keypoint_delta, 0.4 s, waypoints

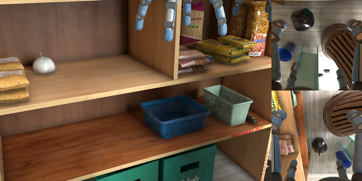R 451 126 1018, 0 100 0, -34 0 -94, 195, tips 0 -110 179, 109 0 179, 0 109 179, -109 0 179. L 112 132 773, 0 100 0, 34 0 94, 195, tips 0 110 179, 110 0 179, 0 -110 179, -110 0 179. Camera 691, 0 37 93, 100 0 0

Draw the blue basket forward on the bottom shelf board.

R493499495491495494502506522t500512500i489500500m500489500r511500500 L486499495490501503512501496
